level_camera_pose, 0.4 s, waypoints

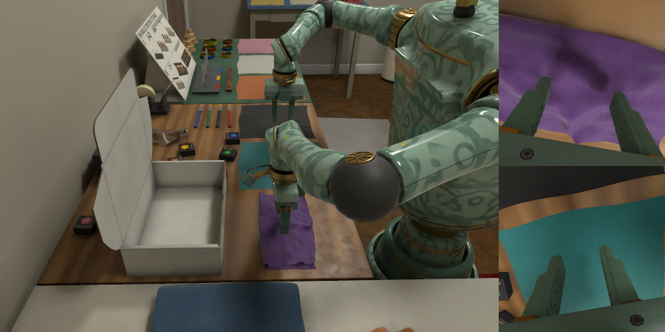R 98 546 1043, 0 100 0, 100 0 0, 36. L 76 616 673, 1 100 -1, -2 1 100, 60. Base. Camera 648, 0 57 82, 100 0 0
R524637511500600500600500500036 L519654418501600499498501600060 B500500500

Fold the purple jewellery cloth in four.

R525637511 L519659418501600499498501600060
